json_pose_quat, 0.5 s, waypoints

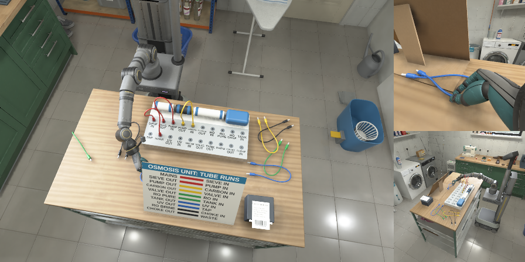R 722 161 11, 1 69 -72, 100 -2 0, 0, tips 14 31 106, 14 45 106, 6 36 62. Base. Camera 1071 419 1191, -45 -4 -89, -14 99 2
{"arm": {"position": [0.722, 0.161, 0.011], "rotation": [0.262, -0.661, -0.651, -0.267], "gripper": 0.000, "thumb": [0.014, 0.031, 0.106], "index": [0.014, 0.045, 0.106], "middle": [0.006, 0.036, 0.062]}, "base": [0.000, 0.000, 0.000]}

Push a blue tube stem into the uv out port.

{"arm": {"position": [0.722, 0.161, 0.010], "thumb": [0.015, 0.051, 0.098], "index": [0.017, 0.026, 0.098], "middle": [0.006, 0.036, 0.056]}}
